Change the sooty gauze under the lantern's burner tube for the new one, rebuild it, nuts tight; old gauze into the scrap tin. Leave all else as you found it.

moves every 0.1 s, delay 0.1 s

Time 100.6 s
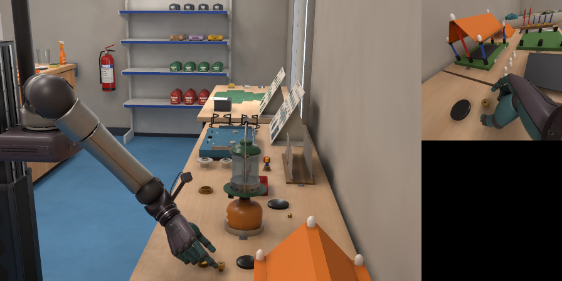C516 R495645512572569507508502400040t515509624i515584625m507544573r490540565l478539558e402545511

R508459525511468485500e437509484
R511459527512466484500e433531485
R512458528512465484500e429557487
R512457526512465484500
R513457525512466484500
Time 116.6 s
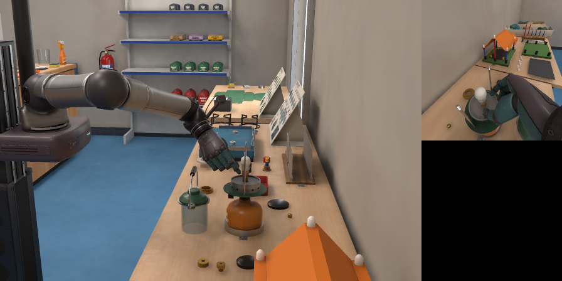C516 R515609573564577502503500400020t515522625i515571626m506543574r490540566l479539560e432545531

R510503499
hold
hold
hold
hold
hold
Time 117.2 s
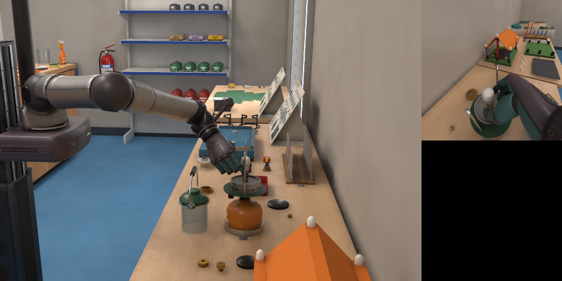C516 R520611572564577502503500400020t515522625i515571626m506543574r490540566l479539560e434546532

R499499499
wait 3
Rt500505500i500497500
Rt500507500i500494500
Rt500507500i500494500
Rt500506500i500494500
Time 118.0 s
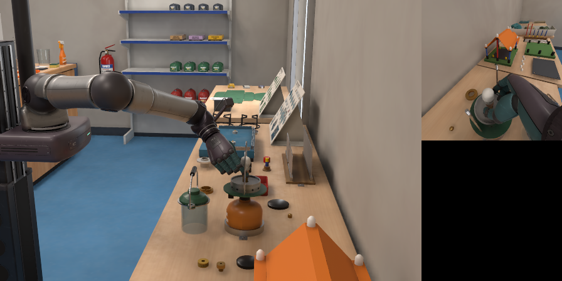C516 R520611572564577502503500400015t515526625i515569626m506543574r490540566l479539560e434546532

Rt500505500i500494500
Rt500506500i500494500
Rt500503499i500496499
Rt501508497i501493497m500500499r500500498l500500499
Rt501512496i502489496m500500497r500500497l500500497
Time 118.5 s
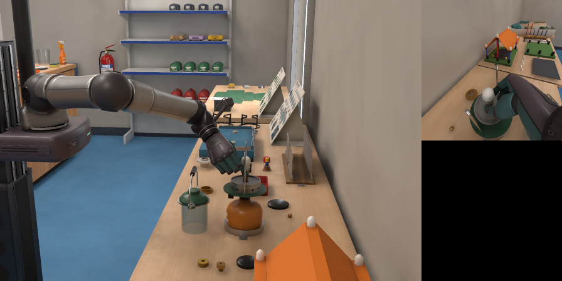C516 R519611572564577502503500400007t515531625i515563626m506543574r490540566l479539560e434546532

Rt501513496i502488496r500500497l501500497
Rm500500497r500500497
R499493500m500500497r500500497l501501498
R498486500m500500497r500500497l500500498
R491482501500500499500
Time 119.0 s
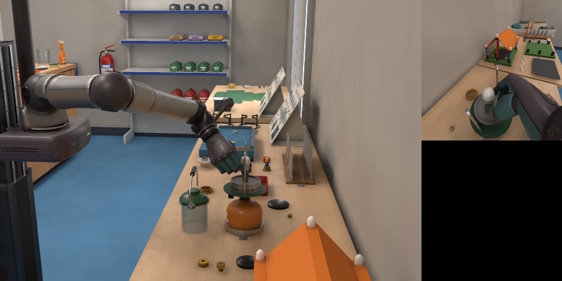C516 R520611572564577502503500400006t515532624i515562625m506544570r490540562l479540556e434546532

R480484502m500500497r500500497l500500498
R463488504e486492488
R448492506m500500497r500501497l500501498e483494485
R439493518e489496490
R438491532m500500497l500501498e502483506
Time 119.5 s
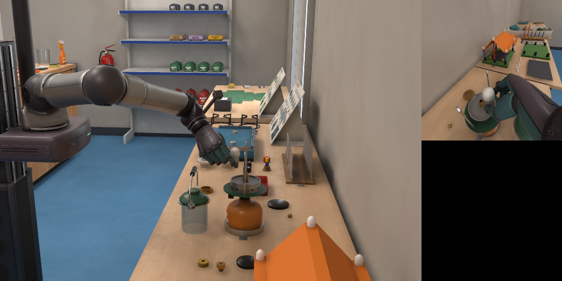C516 R509605573564576502503500400006t515532624i515562625m506544566r490540558l479540553e429542529

R441488547m500501498r499501499e516461528
R445486558e526444551
R449495558e530444565
R454510550m500500499r500502499l500501500e530457569
R463534532e529479561
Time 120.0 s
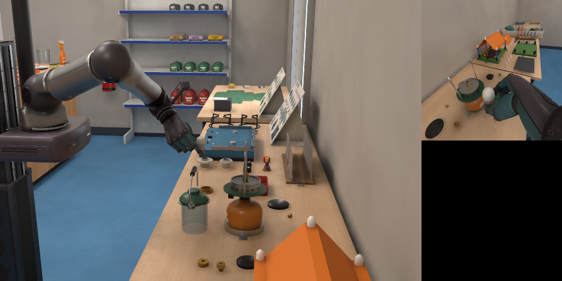C516 R485601592565576502503500400007t515532624i515562625m506545563r490542557l478541551e435527541

R473555513
R481571498
R486579489
R489578486e521559507
R491574486
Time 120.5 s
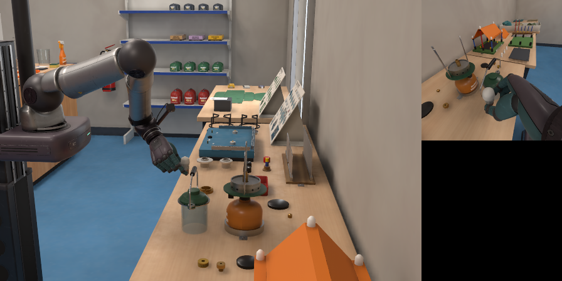C516 R474624599565576502503500400007t515532624i515562625m506545562r490543556l478542551e448531559

R493564490
R495553494
R497538498
R498526499
R499514500
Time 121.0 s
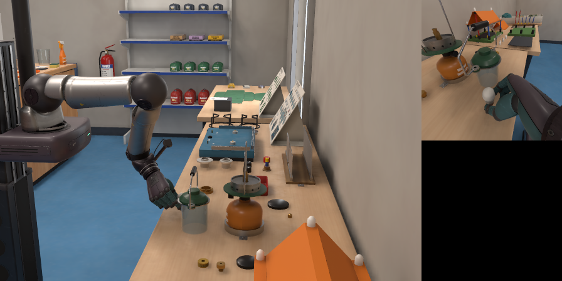C516 R472650595565576502503500400007t515532624i515562625m506545562r490543556l478542551e453552562

R499506499
hold
hold
R500501499500499500500t500507498i501492498
Rt500502500i500498500
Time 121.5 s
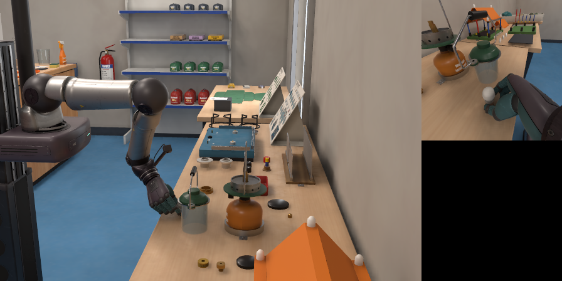C516 R471654595565576502503500400006t516532624i516562625m506545562r490543556l478542551e454555563

Rt500499500i500502500
Rt500497500i500504500
R499501500500501501500t499494500i500508500m500500501r500499501l500500501
R498499500t498490499i499511500m500499505r500498503l501498503
R492492499t497490499i499511500m500500507r500497504l501497504
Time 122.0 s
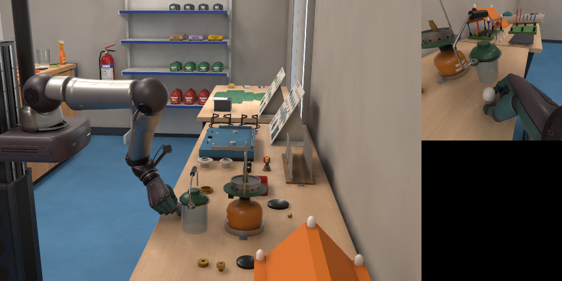C516 R472654595564576502503500400012t517528624i516566625m506545563r490543557l478542552e454555563

R486482498500500500500t497491500i499509501m500500506r500499506l500499504
R482467497t499498500i500502500m500500506r500499504l500500503e495480490
R483453495t500502500i500497500m500499505l500500503
R492437492t500503500r500500502
R502424488r500500502e473430473
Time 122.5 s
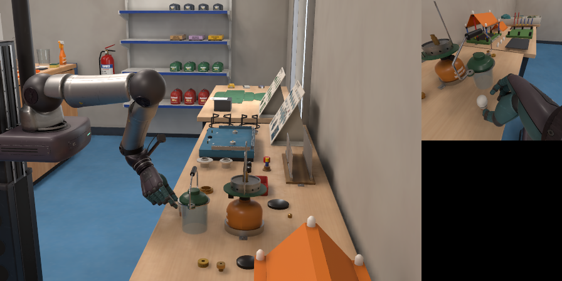C516 R466642594564577502503500400023t515521624i515573625m506543573r490540563l478540557e452549561

R509415486500500501500r500500502l501500501e460420470
R511413485i500499500r500500502l501500501e448417469
R515416484e440423473
R520425482l500500501e439435477
R532448479500500501500e452458481
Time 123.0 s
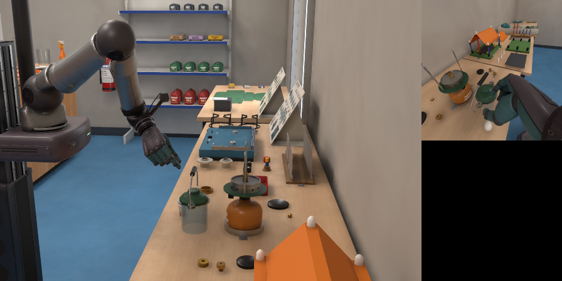C516 R471607588563577502503500400021t515522624i515572625m506543574r490540566l479539559e435516549

R545473476e472483485
R558502474e496508488
R566521472e513524490
R564530476500500501500e522532494
R558530481e524532499
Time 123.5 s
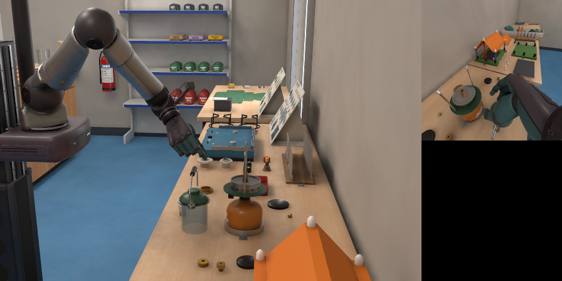C516 R489600579562578502503500400021t515522624i515572625m506543574r490540566l478539560e424509542

R551527488e524530503
R546523492e523528506
R538519495e519524506
R529515497
R522510498
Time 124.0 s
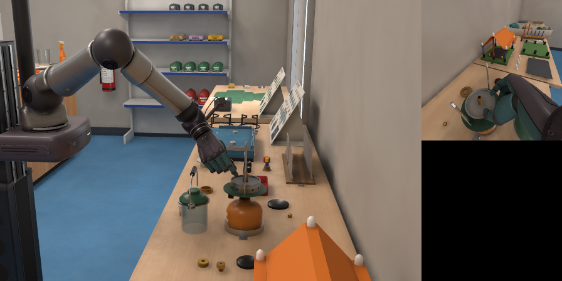C516 R513612573561579502503500400021t515522624i515572625m506543574r490540566l478539560e434521543

R517507499
R511504499
hold
hold
hold
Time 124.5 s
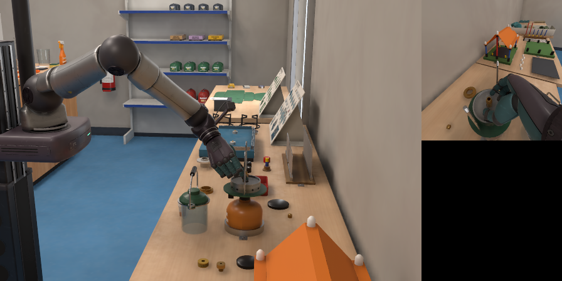C516 R519614572561579502503500400021t515522624i515572625m506543574r490540566l478539560e437525545

Rt500504500i500496500
hold
Ri500496500
Rt500503500i500495500
Rt500503500
Rt500503500i500495500
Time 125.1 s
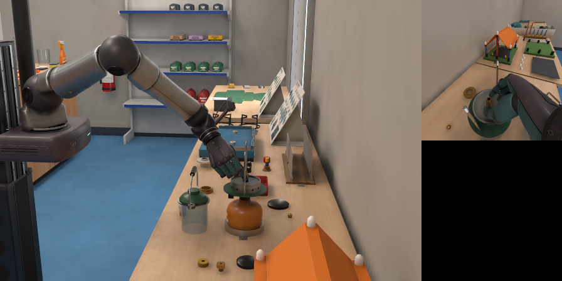C516 R519614572561579502503500400013t515526624i515566625m507543574r490540566l478539560e437526545

Rt500503500i500495500
Rt500503500i500495500
Rt500504500i500495500
Ri501495500
Rt500504500i500499500
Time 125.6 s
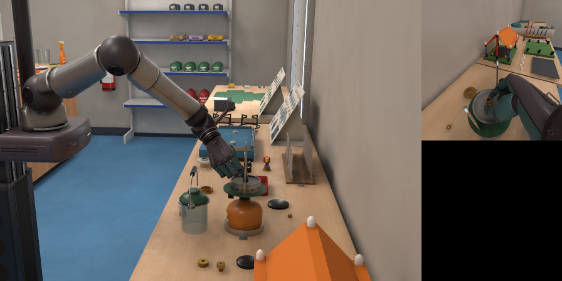C516 R519614572561579502503500400006t515531624i516559626m507543574r490540566l478539560e437526545

Rt500503499i501495498
Rt501507498i502491497m500500498r500500498l501500498
Rt501510497i502487496m500500497r500500497
R499498500m500500497r500500497l501500497
R499492500t501511497m500500497r500500497
R500484501m500500497r500500497l500500498
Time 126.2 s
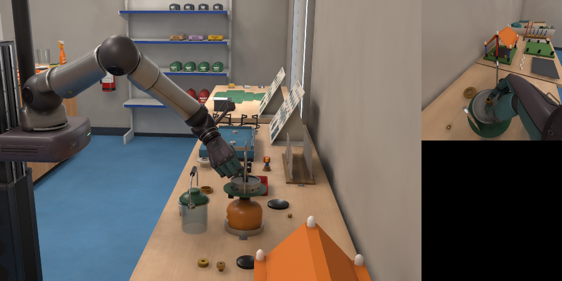C516 R519614572561579502503500400004t515532624i516558626m507543571r490540563l479540557e437525545

R500476501499499499500m500500497r500500497l500500498
R499473501
R495473500m500500497r500501497l500501498
R489476500e489485497
R475482502m500500497r500501497l500501498e486485493
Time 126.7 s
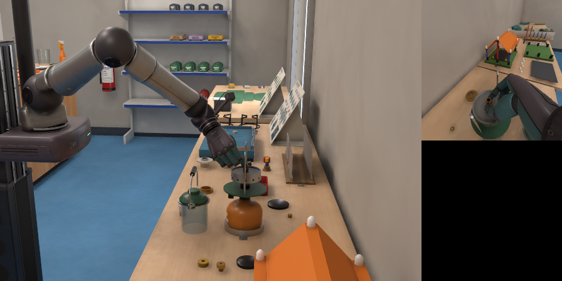C516 R519606572562579502504499400004t515532624i516557626m507544567r490540559l479540554e434520545

R459490504e483485492
R444495506t502512497m500501498r499501498l500501498e480483492
R437498507e480482493
R441496513e486484498
R452494523
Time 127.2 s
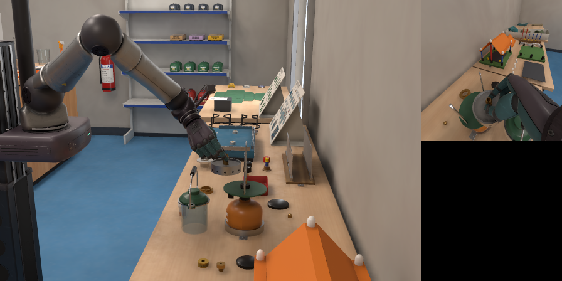C516 R502601574562578502504499400004t515532624i516557626m507545564r490542556l478542551e426512542

R471490540
R489487556
R501490567e536508542
R506499569e541517546
R506521558e542528543
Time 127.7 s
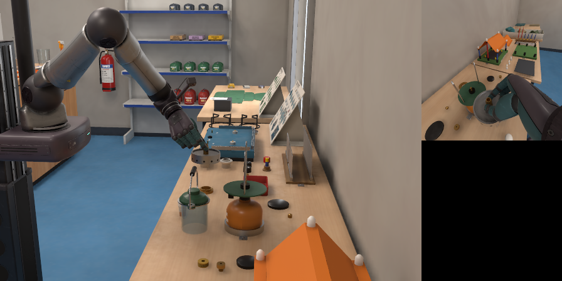C516 R491597591562578502504499400004t515532624i516557626m507545564r490542556l478542551e431510551

R505543543e541539538
R503563525e537548530
R501573513e533554524
R500575506e527554520
R499572503e521552516
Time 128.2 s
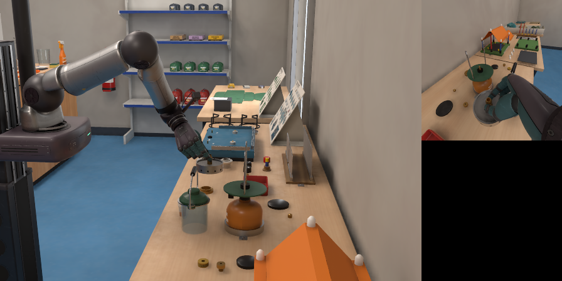C516 R493616609562579501503499400004t515532624i516557626m507545564r490542556l478542551e448526566

R499564501
R498555500
R498541500
R498529499
R499519500
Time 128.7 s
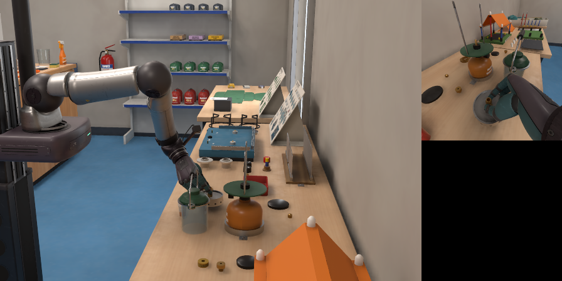C516 R494643610562578502503499400004t515532624i516557626m507545564r490542556l478542551e455546573

R499513499
R499508499
hold
hold
hold
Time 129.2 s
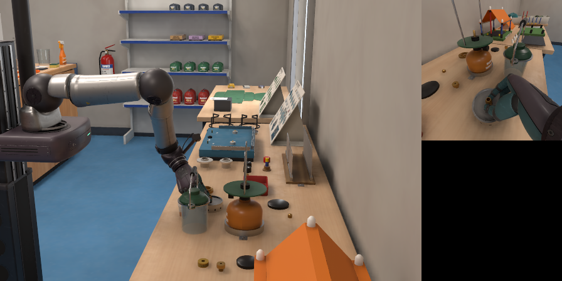C516 R493648610562578502504500400004t516532624i516558626m507545564r490542556l478542551e456550574

Rt500508497i501491497m500500499r500501500
R500500499500499500500t500503499i500497499
Rt500499500i500501500m500500501r500499500
R499500499500500500500t500497500i500503500m500500501r500499500
Rt500495500i499505500
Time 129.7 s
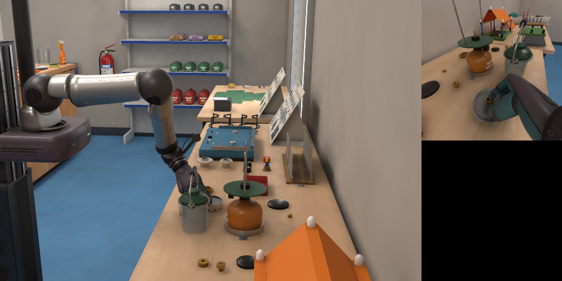C516 R494648610562578502504500400006t516531624i516558626m507545563r490542556l478542551e456550574

R497498499t499486500i499517499m500500502r500500503l500498504
R492491499t499485500i499519499m500497505r500499504l500499503
R486482499t498487500i499517499m500498505r500499507l501498506
R480468499t499499500i500503500m499500506l501499504e495479489
R475456498500500501500t500504500i500497501m499501505r500499503l501499504
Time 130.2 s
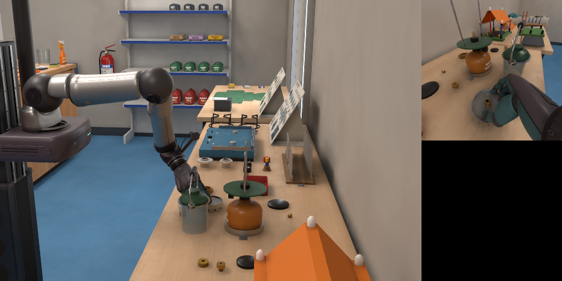C516 R492646610562578502504499400030t515515624i515577625m507542568r490540561l478540555e456548574

R474440497t500505500i500495501m500501504r500500502
R475428495500500502500t500503500r500500502
R483428487i500498500l500500501e475445474
R494437475500500502500r500500501e469450466
R511458458500500502500e466461458
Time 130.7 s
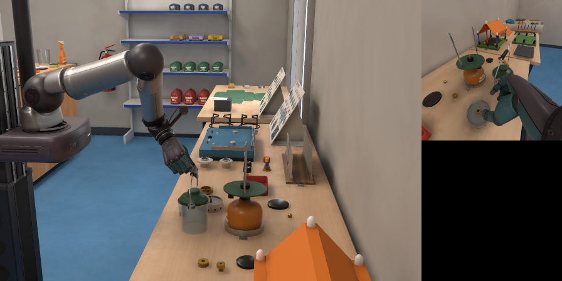C516 R482622609561579502504500400024t515520624i515574626m507544574r490540565l479539559e450529566

R527477444500500502500e465472455
R538493433e466484455
R544502430500500501500e470494458
R546508440500500501500e481504469
R547512454
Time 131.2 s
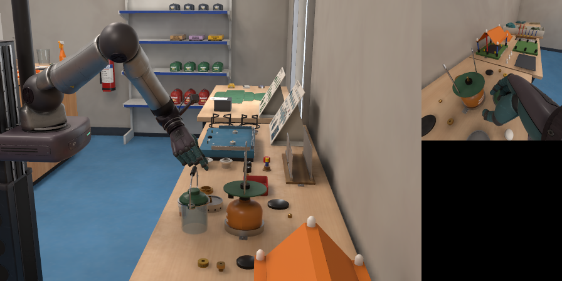C516 R493612586558581502504500400024t515520624i515574625m507544574r490540566l478539560e435518548

R547518472
R545519484
R538517493
R529513496
R522509498
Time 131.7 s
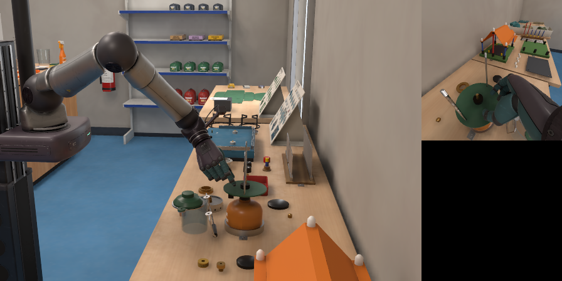C516 R512618573558582502504500400024t515520624i515574625m507544574r490540566l478539560e437524544

R517506498
R511504500
hold
hold
hold
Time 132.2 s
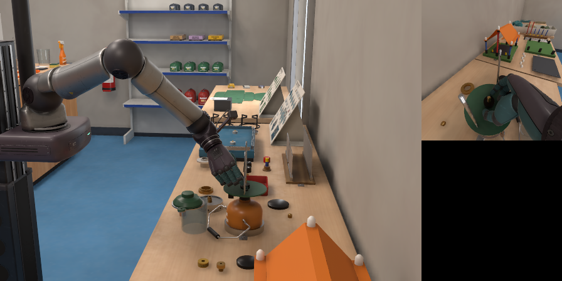C516 R519621572558582502504500400024t515520624i515574625m507544574r490540566l478539560e440528546

Rt499504500i500494500
Rt500504500
Rt500505500i500494500
Rt499504500i500494500
Rt499504500i500494500
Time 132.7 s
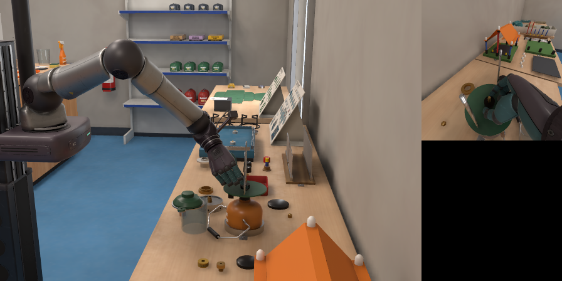C516 R520621572558581502504500400017t516524624i515568626m507544574r490540566l478539560e440528546

Rt499504500i500494500
Rt499500500i500497500
Rt500505499i501494498
R499501500t500509498i501490497m500500497r500500497l501500497
hold
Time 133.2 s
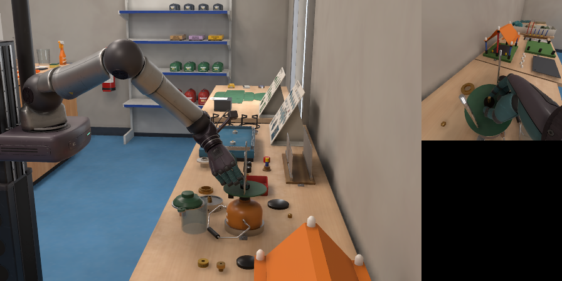C516 R520621572558581502504500400013t516526625i515564626m507544574r490540566l478539559e440528546

R499499500t500510498i502490498m500500497r500500497
R499491500t500509498m500500497r500500497l501501497e498498498
R499481500500501501500m500500497e495492498
R499472500t500506499i500493498m500500497r500500497l500500498
R495469501t500504499i500495498m500500497r500501498l500501498
